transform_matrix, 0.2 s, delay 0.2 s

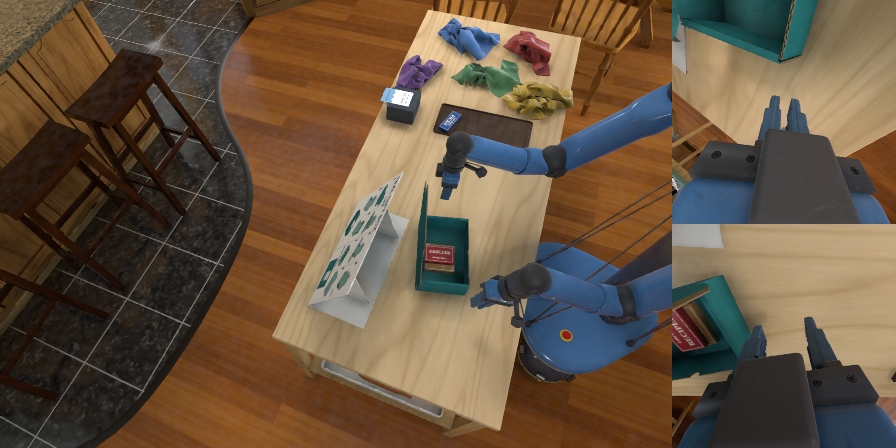R 628 -163 108, 2 0 -100, -11 -99 -1, 52. L 549 220 85, 42 0 -91, -91 0 -42, 13. Base. Camera 844 652 1296, 10 -48 -87, -99 -9 -7
right matrix: 0.994 -0.108 0.018 0.628 -0.108 -0.994 0.005 -0.163 0.018 -0.006 -1.000 0.108; gripper: 0.052
left matrix: 0.000 -0.907 0.420 0.549 -1.000 -0.001 -0.003 0.220 0.003 -0.420 -0.907 0.085; gripper: 0.013
base: 0.000 0.000 0.000

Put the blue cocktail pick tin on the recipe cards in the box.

right matrix: 0.814 -0.580 0.020 0.619 -0.580 -0.815 0.003 -0.265 0.015 -0.014 -1.000 0.100
left matrix: 0.000 -0.907 0.420 0.549 -1.000 -0.001 -0.002 0.220 0.002 -0.420 -0.907 0.085
